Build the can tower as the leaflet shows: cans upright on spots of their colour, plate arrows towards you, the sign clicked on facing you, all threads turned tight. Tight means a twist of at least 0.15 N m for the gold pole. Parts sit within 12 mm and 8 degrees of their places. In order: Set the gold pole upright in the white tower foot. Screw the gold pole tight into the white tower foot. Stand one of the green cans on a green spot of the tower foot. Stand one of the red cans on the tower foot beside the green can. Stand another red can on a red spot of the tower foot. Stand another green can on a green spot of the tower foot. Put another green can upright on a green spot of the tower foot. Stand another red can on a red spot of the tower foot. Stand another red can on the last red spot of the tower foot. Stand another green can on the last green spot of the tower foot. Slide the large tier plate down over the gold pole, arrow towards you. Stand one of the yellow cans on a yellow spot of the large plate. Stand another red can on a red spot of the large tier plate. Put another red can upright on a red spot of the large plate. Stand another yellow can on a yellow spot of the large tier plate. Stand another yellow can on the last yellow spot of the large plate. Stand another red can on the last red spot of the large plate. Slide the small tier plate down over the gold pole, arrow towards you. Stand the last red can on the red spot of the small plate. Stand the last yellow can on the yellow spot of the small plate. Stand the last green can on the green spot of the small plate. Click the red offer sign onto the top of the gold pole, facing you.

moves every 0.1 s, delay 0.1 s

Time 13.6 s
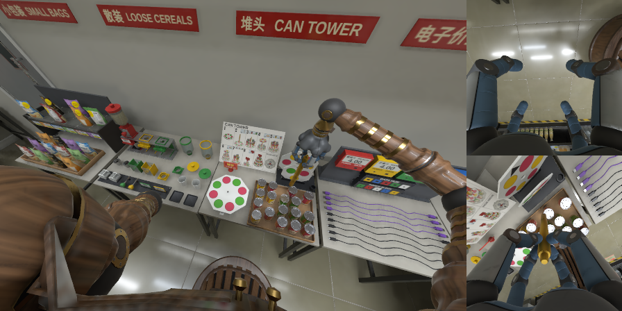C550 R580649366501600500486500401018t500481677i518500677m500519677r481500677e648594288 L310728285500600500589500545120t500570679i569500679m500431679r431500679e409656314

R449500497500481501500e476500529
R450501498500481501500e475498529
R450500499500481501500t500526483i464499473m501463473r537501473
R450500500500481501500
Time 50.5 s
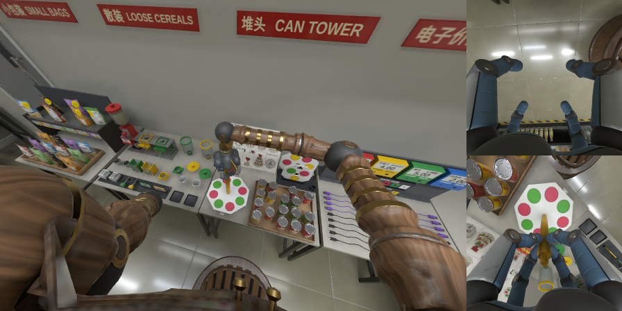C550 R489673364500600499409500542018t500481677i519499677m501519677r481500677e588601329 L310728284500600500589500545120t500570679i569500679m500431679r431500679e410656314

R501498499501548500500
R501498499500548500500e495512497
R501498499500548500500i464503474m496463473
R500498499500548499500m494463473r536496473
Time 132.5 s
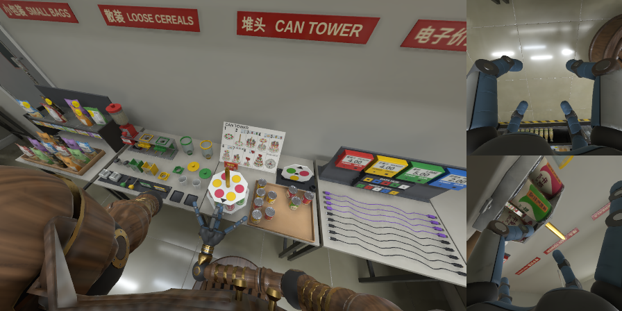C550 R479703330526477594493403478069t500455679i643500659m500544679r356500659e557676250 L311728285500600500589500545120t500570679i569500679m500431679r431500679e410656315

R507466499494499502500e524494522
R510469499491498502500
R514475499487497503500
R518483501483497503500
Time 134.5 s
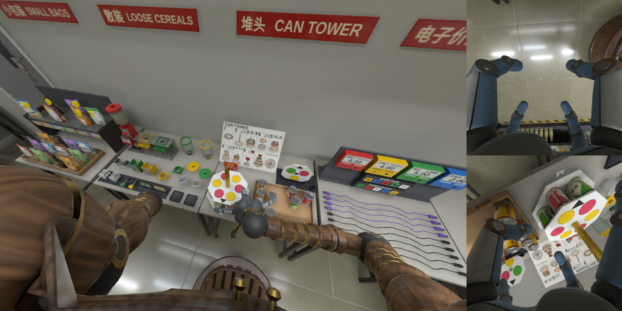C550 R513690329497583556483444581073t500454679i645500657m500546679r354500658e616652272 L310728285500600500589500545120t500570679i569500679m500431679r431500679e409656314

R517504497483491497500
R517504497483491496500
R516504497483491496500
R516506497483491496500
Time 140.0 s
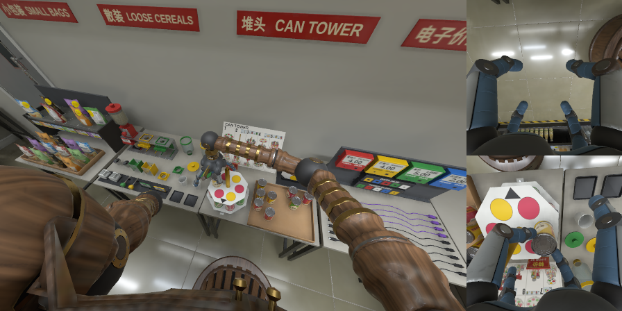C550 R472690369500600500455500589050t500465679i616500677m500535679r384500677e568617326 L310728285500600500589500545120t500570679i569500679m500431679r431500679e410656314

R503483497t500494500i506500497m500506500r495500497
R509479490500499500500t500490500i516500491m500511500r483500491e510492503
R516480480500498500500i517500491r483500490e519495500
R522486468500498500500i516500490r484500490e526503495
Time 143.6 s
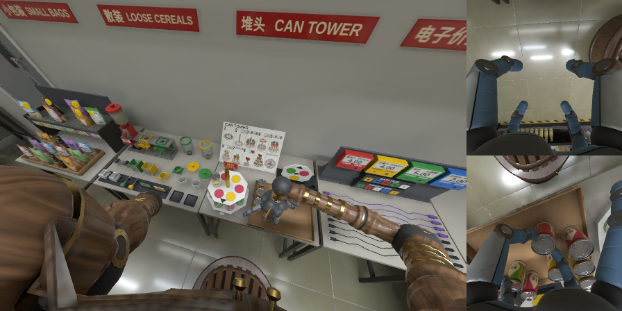C550 R548714328500600500485500599046t500467678i640500662m500533678r363500665e635634273 L310728285500600500589500545120t500570679i569500679m500431679r431500679e409656314

R500478500t500517492i492500505m500476488r504500503e504490507
R500466503500499500500i492500505r501500501
R499457508i492500505
R498455518500498500500i494500504
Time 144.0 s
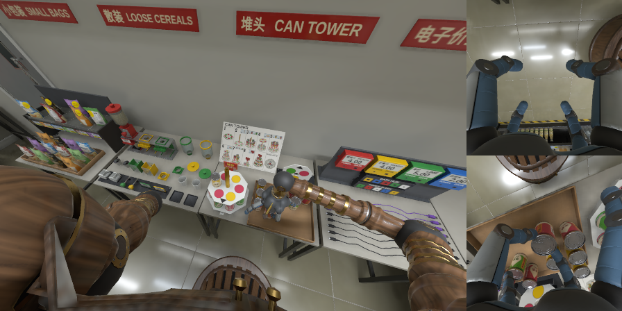C550 R547703329500600500485500599045t500468678i630500668m500533678r371500671e637631275 L310728285500600500589500545120t500570679i569500679m500431679r431500679e409656314

R497459528500496500500t500516493i494500504
R495464536500495500500i494500504r501500500e491478535
R493468540500495500500i494500504m500477489e487477537
R491472543500494500500t500516493i493500504r501500500e484478536
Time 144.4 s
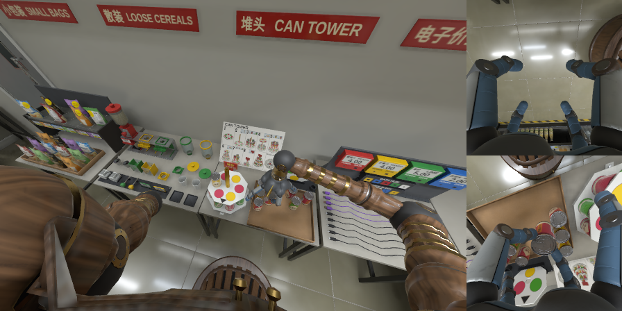C550 R545684345500600500478500598045t500468678i622500674m500533678r372500671e633620291 L310728285500600500589500545120t500570679i569500679m500431679r431500679e409656314

R489474544500494500500t500515493i493500503m500478490r505500503e482479535
R487476544501494500500t500514493m500479490r507500504e479479534
R486478544501493501500t500514494m500480491e477479533
R484480544501493501500e475479532
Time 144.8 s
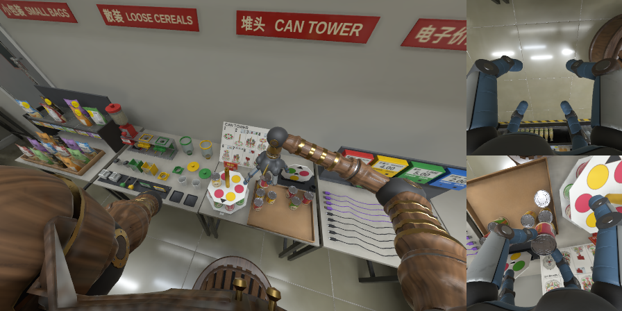C550 R539674365500600499468501595046t500468678i615500677m500533678r378500674e624611306 L310728285500600500589500545120t500570679i569500679m500431679r431500679e409656314

R482480543501493500500t500513494r503500501e472479531
R479481542501492500500m500481491e468480530
R474484540501491500500r503500501e464481529
R467490535502489500500m500482492r504500501e460484528
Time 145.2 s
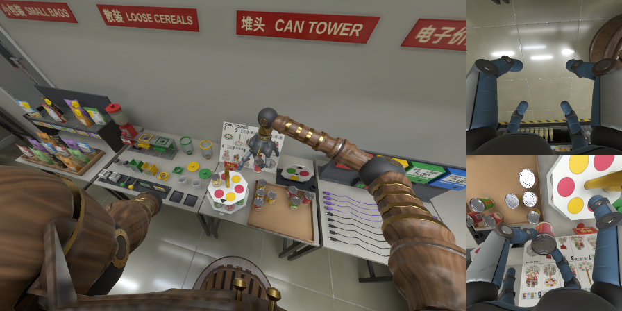C550 R529666384500600498457502590046t500467678i615500677m501533678r381500676e610602319 L310728285500600500589500545120t500570679i569500679m500431679r431500679e409656313

R461496528502487500500e457488525
R456505516501486500500e457494520
R453511505501486500500e458499515
R453517495502485501500t500512494e463505510
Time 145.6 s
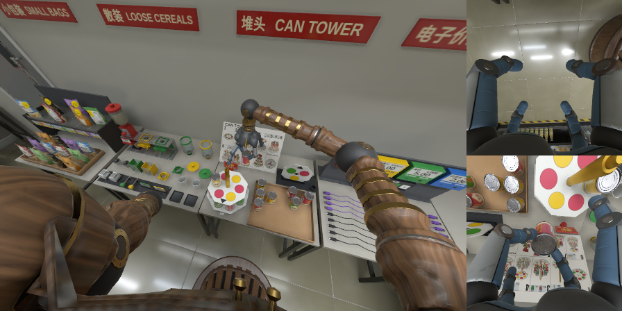C550 R513667393500600498441502581046t500467678i615500677m501533678r384500677e596598327 L310728284500600500589500545120t500570679i569500679m500431679r431500679e410656313

R456521487502484501500e468509506
R459526480501484500500e471512503
R463528478501485500500e473513502
R470528480501488501500t500514494m499480491e478513500
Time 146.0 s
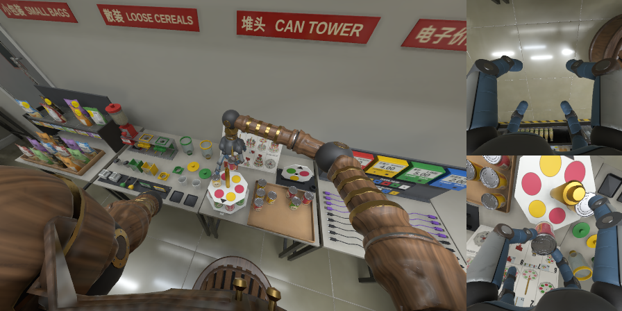C550 R492679386501600499422501563046t500467678i615500677m501533678r384500677e579603330 L310728284500600500589500545120t500570679i569500679m500431679r431500679e410656313

R478526484500491501500m499479490
R488522489500494501500
R496517494
R500508498
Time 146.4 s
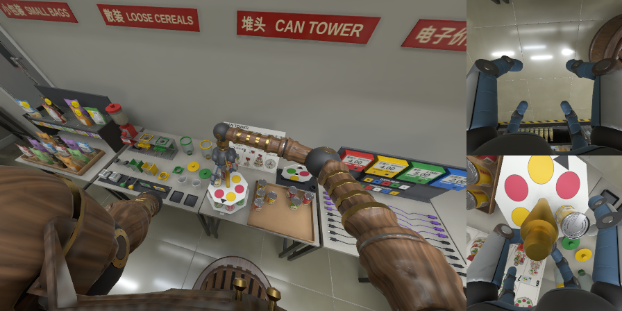C550 R485689382500600499416500555046t500467678i615500677m500533678r384500677e575607329 L310728284500600500589500545120t500570679i569500679m500431679r431500679e410656313

Rm500481491
Rt500515493m500480491
hold
Rt500511495m500484493
Rt500504499m500494498
R501502499500501500500t500499500m500501500
Rt500499500m500501500
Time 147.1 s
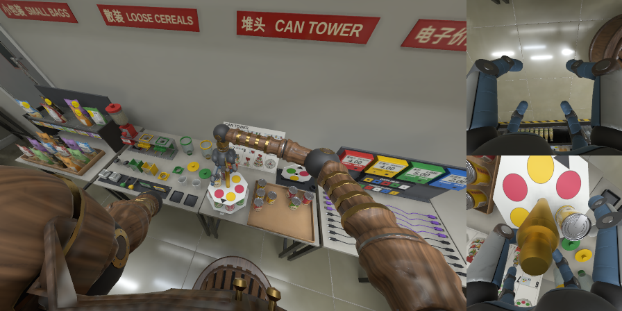C550 R485690382500600500416500555046t500467678i615500677m500533678r384500677e575608329 L310728285500600500589500545120t500570679i569500679m500431679r431500679e410656314

R501500498500500500500t500498500m500502500
R502490499t500498500m500502500
R504481501t500494500i507500497m500506500r493500497
R511477508500504500500t500490500i519500490m500511500r482500490
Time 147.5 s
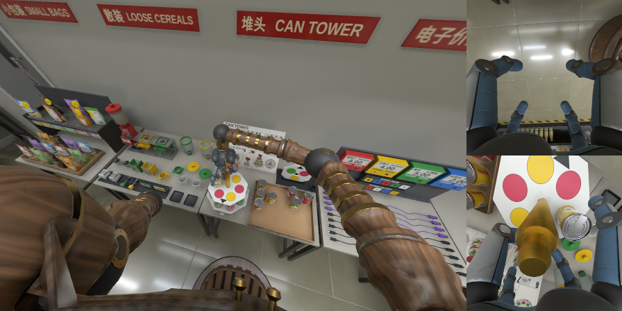C550 R485689382500600500417500555051t500464679i615500677m500536678r384500677e575608329 L310728284500600500589500545120t500570679i569500679m500431679r431500679e410656313

R521479516500507500500t500491500i520500489r480500489e508488503
R533484524500510500500i516500490r480500487e513489502
R541490527500512500500i514500490r486500490e516493500
R547495525500513500500i510500492r491500493e520497497
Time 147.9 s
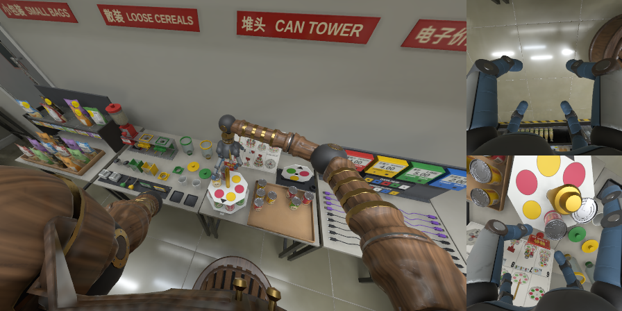C550 R496680391500600500424500565072t500454679i637500665m500546679r362500664e582603330 L310728285500600500589500545120t500570679i569500679m500431679r431500679e410656314

R549497519500513500500r495500496e524499494
R552500510500511500500i502500498e529501491
R553502503501509500500i505500496r499500499e533503488
R554502496501507500500i505500496e536505485
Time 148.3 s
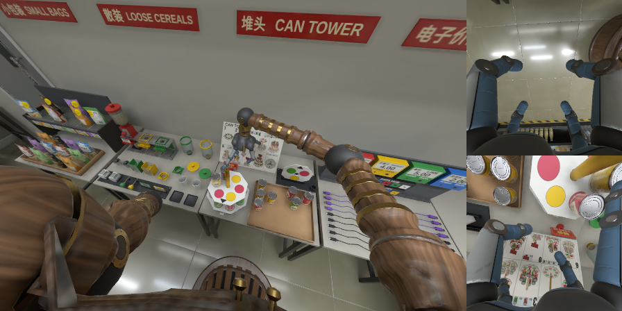C550 R515679397500600499435500576073t500454679i642500661m500546679r354500658e592603327 L310728284500600500589500545120t500570679i569500679m500431679r431500679e410656313

R553503490500506500500i503500497e537506482
R552504487500505499500r498500498e536506480
R552503485500504499500i501500499e535505479
R552503483e535504477
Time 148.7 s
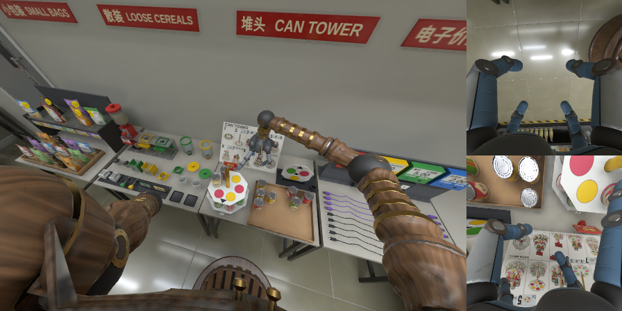C550 R540681394500600501444499583073t500454679i643500660m500546679r356500660e614606315 L310728284500600500589500545120t500570679i569500679m500431679r431500679e409656313

R552503482499501500500e534504475
R551503482499501500500e532503474
R551503482e531502473
R550504481e530502472
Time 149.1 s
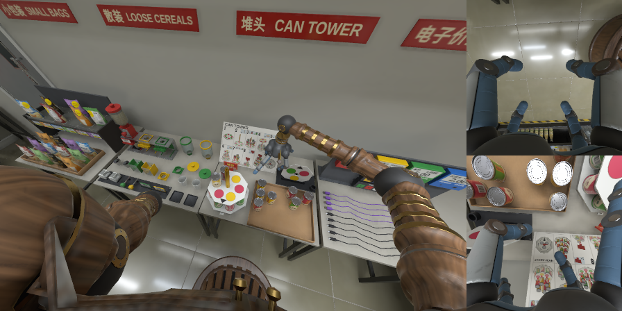C550 R563683387500600500445500584073t500454679i645500659m500546679r356500659e630607303 L310728285500600500589500545120t500570679i569500679m500431679r431500679e409656314

R550505480499499500500e528502471
R549507478500497500500e527502469
R547510476500497500500e525502467
R544514472499496500500e522505466
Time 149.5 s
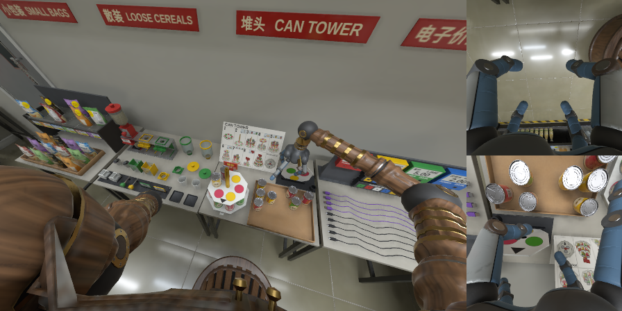C550 R582685379500600500443500582073t500454679i645500659m500546679r356500659e640608292 L310727285500600500589500545120t500570679i569500679m500431679r431500679e409656314

R540518469499495500500e520506465
R535523467500495499500e518508464
R530526466500494499500e515509465
R524529466499494500500e511511467
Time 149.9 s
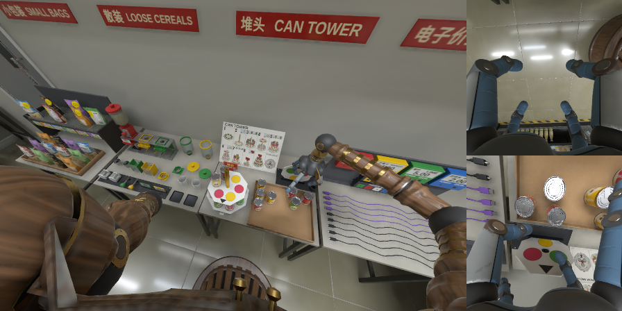C550 R601695365500600500437500578073t500454679i645500659m500546679r356500659e651612271 L310728285500600500589500545120t500570679i569500679m500431679r431500679e409656314

R519528469500494500500e508510472
R512523476500495500500
R507516484500496500500
R503508492
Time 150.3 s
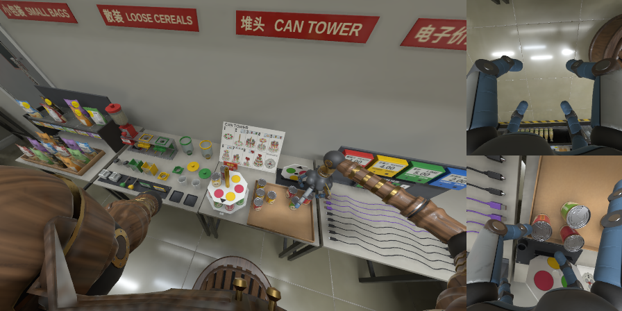C550 R608705354500600500431499572073t500454679i645500659m500546679r356500659e653615262 L310727285500600500589500545120t500570679i569500679m500431679r431500679e409656314

hold
hold
hold
hold
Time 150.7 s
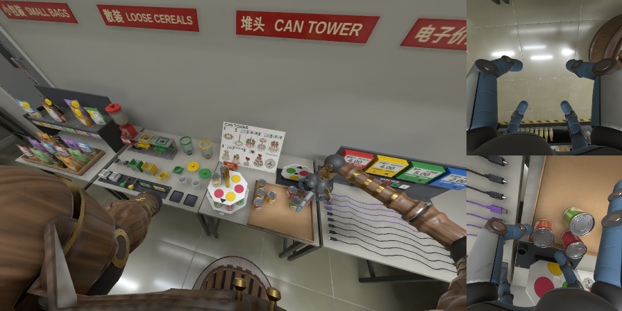C550 R608707352500600500430500571073t500454679i645500659m500546679r356500659e654616260 L310727285500600500589500545120t500570679i569500679m500431679r431500679e409656314

R501506498t500505500i501500499m500495500r498500498
R501512498t500511500m500490500
R501515498t500512500m500489500
R500513499t500501500m500496500
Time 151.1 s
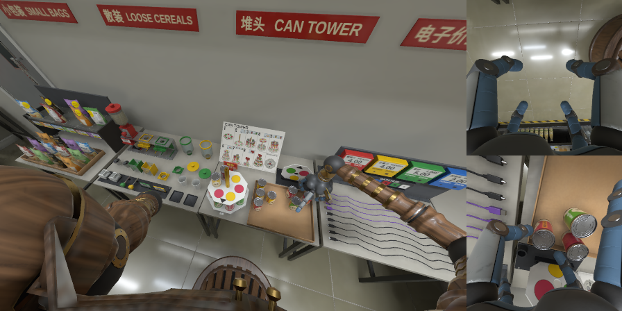C550 R609710352500600500430500571064t500459679i644500659m500543679r357500660e653617260 L310727285500600500589500545120t500570679i569500679m500431679r431500679e409656314

R500508499t500505498i501500499m500492497r499500499
R500502499500501500500t500512495i498500502m500482493r502500501
Rt500521491i494500505m500473487r505500504
R500499499500500500500t500519491i491500507m500475487r507500505
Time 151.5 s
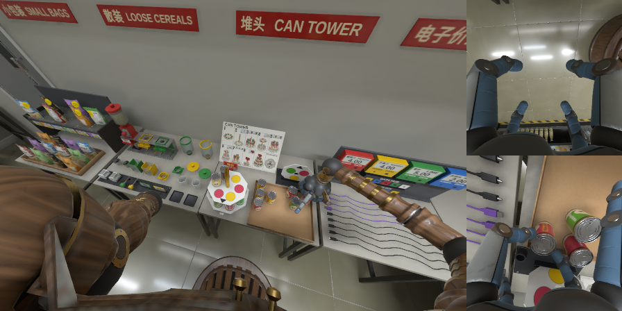C550 R609714352500600500430500572046t500467678i642500661m500533677r360500663e652619260 L310727285500600500589500545120t500570679i569500679m500431679r431500679e409656314

Ri491500507r506500504
R500497499i494500504m500475488r504500503
R500488499i497500502
R500476499r498500499
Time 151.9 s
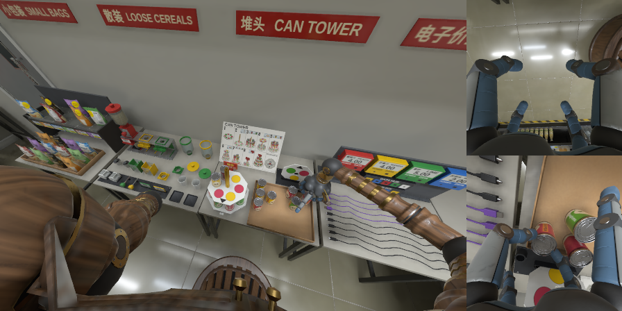C550 R608713352500600500430500571045t500468677i631500670m500532677r372500672e652618260 L310727285500600500589500545120t500570679i569500679m500431679r431500679e409656314

R495463497500498500500i496500502e508481503
R487454496500496500500e508478506
R476454493500494500500i496500502m500475487e505481510
R464461490500492500500i495500503r501500500e502486513
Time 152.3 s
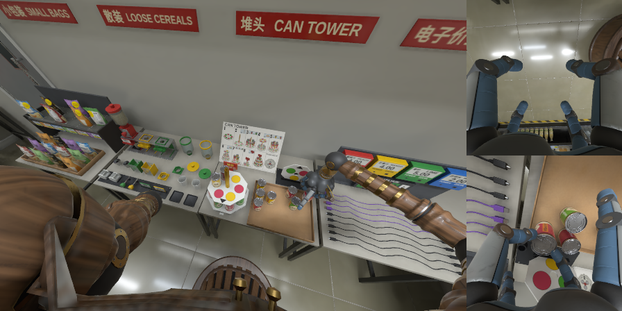C550 R606699351500600500428500569045t500468677i627500672m500532677r370500671e655612260 L309728285500600500589500545120t500570679i569500679m500431679r431500679e409656314

R457467489500490500500i494500503e498488519
R453472487499489500500r502500501
R451476486499488500500r505500503
R450479486499488501500i497500501r506500504
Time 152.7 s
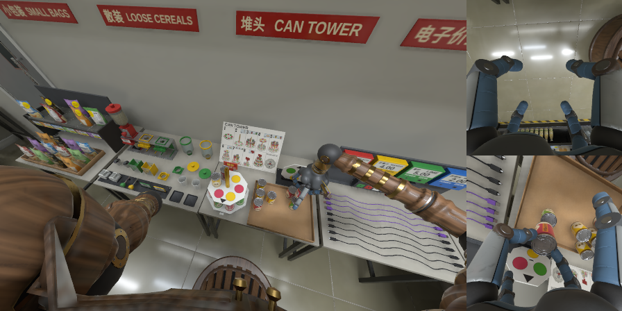C550 R588684347501600500419500559045t500468677i621500675m500532677r372500671e655607267 L310728285500600500589500545120t500570679i569500679m500431679r431500679e409656314

R449481485500488501500i496500501r505500503
R449483484500488501500e485497530
R449484484500489501500i498500501r500500499e482496533
R449483485499489500500
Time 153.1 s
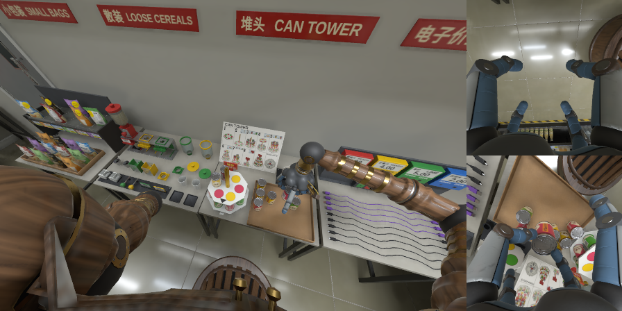C550 R563675340500600500409500541045t500468677i616500676m500532677r378500675e648605283 L310728285500600500589500545120t500570679i569500679m500431679r431500679e409656314

R449483485499488500500r501500500
R449483485500488501500r505500502
R450484484500488501500
R449484484500488501500r505500502e464496538
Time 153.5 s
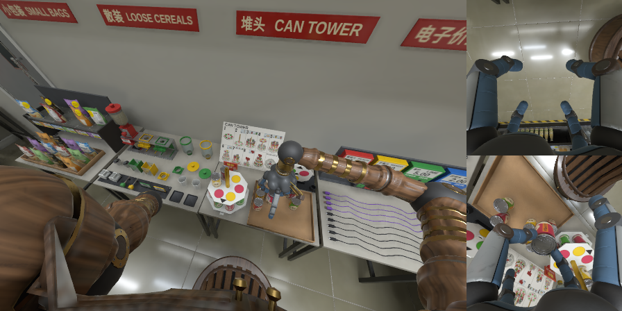C550 R543669334501600500403501526045t500468677i616500677m500532677r379500675e639605295 L310728285500600500589500545120t500570679i569500679m500431679r431500679e409656314

R449485485500489501500e461494538
R449485486500489501500
R448486486500489501500
R447488487500489500500
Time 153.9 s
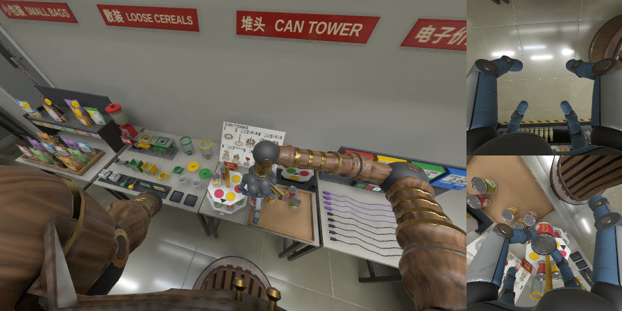C550 R517662327500600500400500507045t500468677i616500677m500532677r384500676e617602315 L310728285500600500589500545120t500570679i569500679m500431679r431500679e409656314

R447492492500489500500
R447496498500490501500e449497525
R451504508500492501500e454497520
R457513519500494501500e460500514
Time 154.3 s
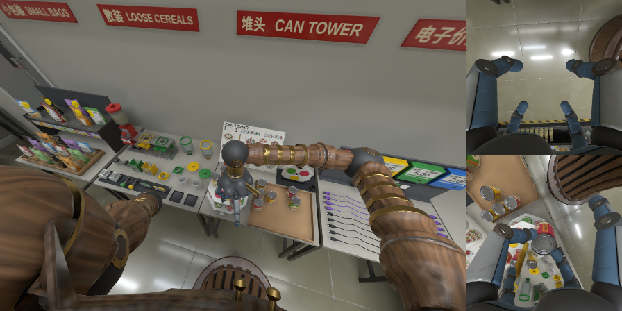C550 R494659325501600500400501491045t500468677i616500677m500532677r384500677e594601327 L310728285500600500589500545120t500570679i569500679m500431679r431500679e410656314

R468522530e469504508
R477529537
R485534540501501501500
R490536538501502501500
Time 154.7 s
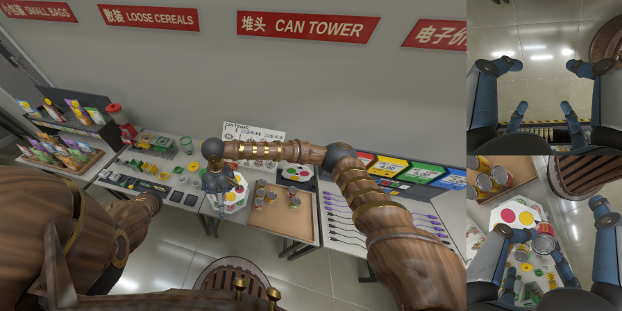C550 R480670339501600499401501487045t500468677i616500677m500532677r384500677e582604329 L310728285500600500589500545120t500570679i569500679m500431679r431500679e410656314

R495536532501503501500
R498534524e492512497
R500528513e496509497
R502520505502501501500
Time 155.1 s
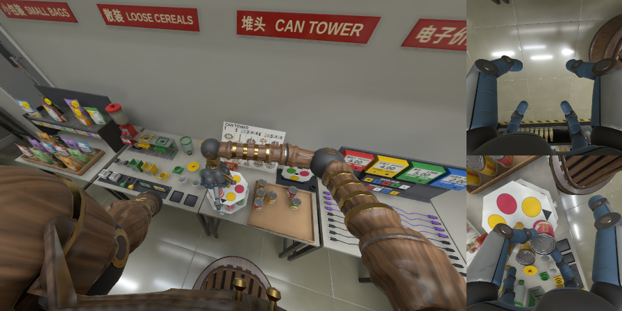C550 R477684351501600498401501489045t500468677i616500677m500532677r384500677e578608328 L310728284500600500589500545120t500570679i569500679m500431679r431500679e410656314

R503510501
hold
hold
R502501500
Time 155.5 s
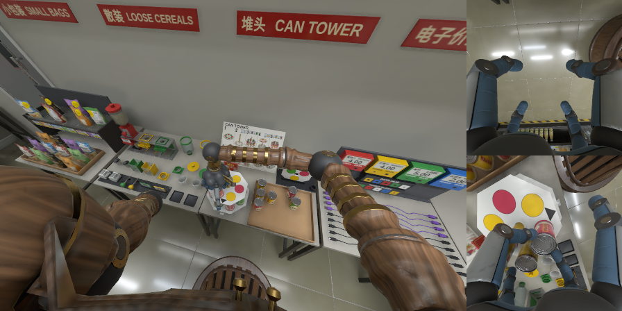C550 R476689353500600500401500490045t500468677i616500677m501532677r384500677e578610328 L310728285500600500589500545120t500570679i569500679m500431679r431500679e410656314

Rt500513494m499481491
Rt500505498m500493497
Rt500499500m500501500
Rt500499500m500501500
R502500499t500498500m500501500
R502490499t500498500m500502500
R503478497t500494500i506500497m500506500r495500497
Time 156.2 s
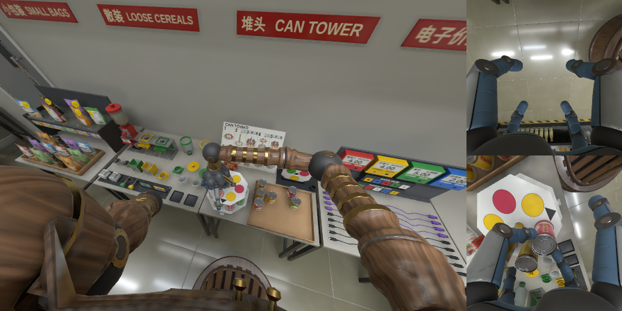C550 R477690353500600500400500490049t500465678i616500677m501535677r384500677e578610328 L310728285500600500589500545120t500570679i569500679m500431679r431500679e410656314

R506466489500498500500t500490501i517500491m500511501r484500492
R509460479500496500500i517500490r483500490e511483504
R513460470500495500500i516500490r480500487e515482503
R517462465500494500500t500498500i515500489m499502501r485500489e518485501
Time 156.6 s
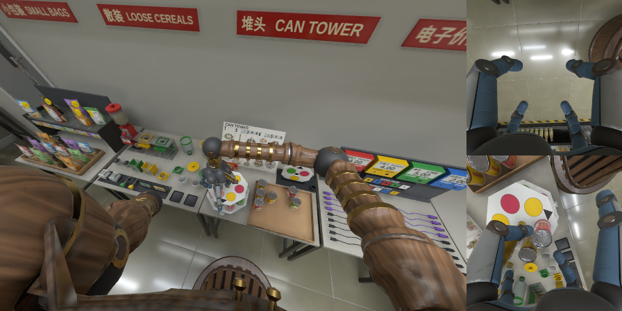C550 R479677348500600500401500487068t500456678i629500670m501544678r371500670e582605329 L310728285500600500589500545120t500570679i569500679m500431679r431500679e410656314

R522466462499494500500i512500491e521488499
R526471462499494499500t500499500i508500493r494500495
R532478468499494499500
R537486477499495500500
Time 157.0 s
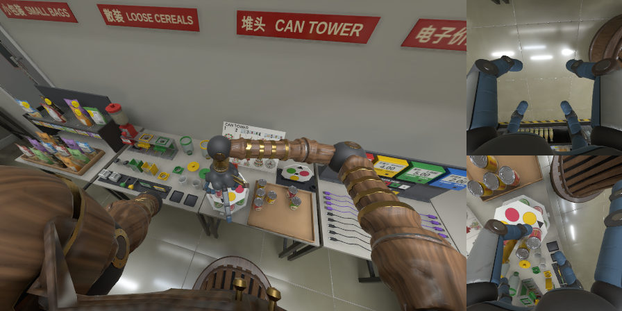C550 R487662333500600501402500479072t500454679i644500659m500546679r356500659e592599328 L310728285500600500589500545120t500570679i569500679m500431679r431500679e410656314

R542498491
R545509504m500501500e540500481
R543519516i501500500
R538526524499501499500
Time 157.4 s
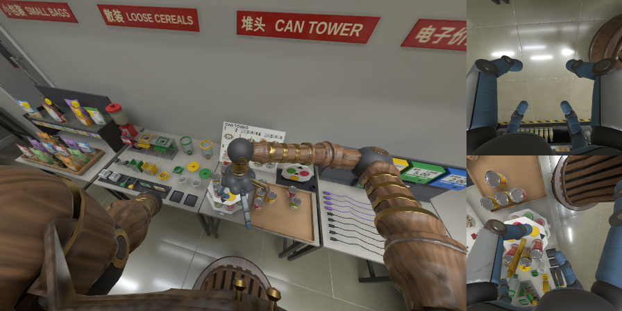C550 R507661330499600501403499474072t500454679i645500658m500546679r354500658e613600319 L310728285500600500589500545120t500570679i569500679m500431679r431500679e409656314

R532531529499503499500
R529532531500503499500
R526533532501503500500
R526534532501504500500e509508490
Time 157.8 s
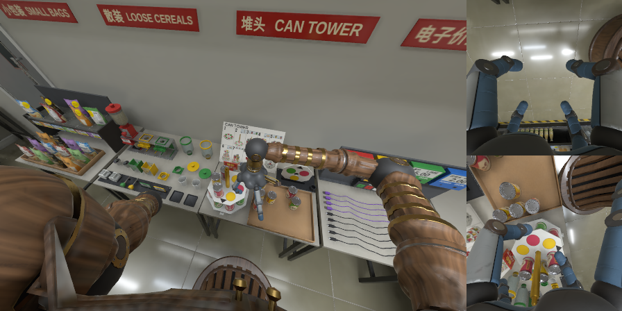C550 R519673341500600499403500477073t500454679i646500657m500547679r354500658e619603313 L310728285500600500589500545120t500570679i569500679m500431679r431500679e409656314

R526533532501504500500
R525533532501504500500
R524534533501504500500
R524534533501504500500
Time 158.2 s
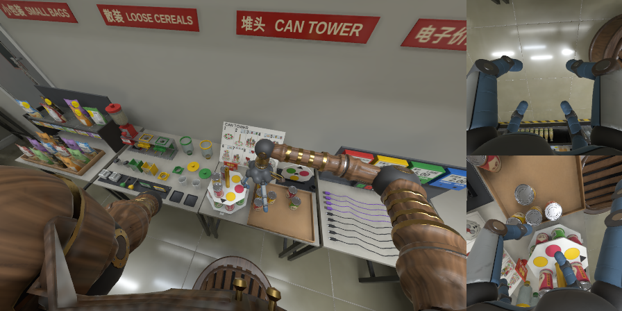C550 R530689356500600499402500483073t500454679i646500657m500547679r354500658e622607309 L310728285500600500589500545120t500570679i569500679m500431679r431500679e409656314

R523532531501504500500e496508499
R520529528501504500500
R515521521502503500500
R510514513502502500500
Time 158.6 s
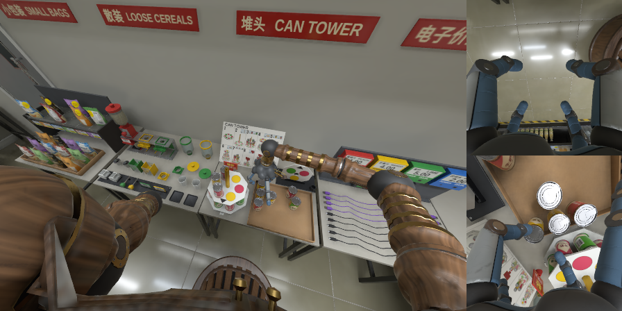C550 R540703370500600498401500488073t500454679i646500657m500547679r354500658e621612308 L310728285500600500589500545120t500570679i569500679m500431679r431500679e409656314

R505506506
R501501501
hold
hold
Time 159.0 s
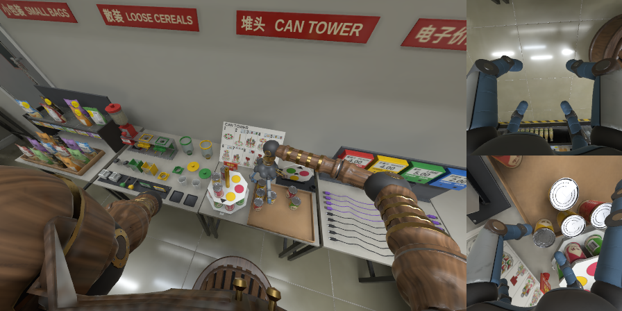C550 R543707374500600500400500490073t500454679i646500657m500547679r354500658e620613308 L310728285500600500589500545120t500570679i569500679m500431679r431500679e409656314

R500506499t500502500m500497500
R500513498t500508500m500491500
R500516498t500511500m500488500
R501513499t500511500m500488500
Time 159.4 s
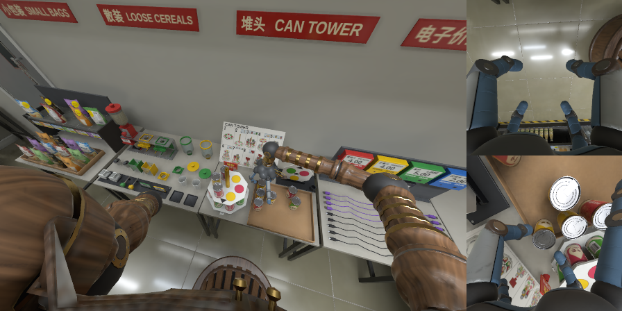C550 R543710374500600500400500490067t500457679i646500657m500544679r354500658e619615307 L310728285500600500589500545120t500570679i569500679m500431679r431500679e409656314

R501507499t500505498i499500501m500492497r501500501
R500502498500501500500t500510495i496500504m500483492r507500506
Rt500517492i492500507m500475487
R500499499t500518491i491500507m500475487r508500506
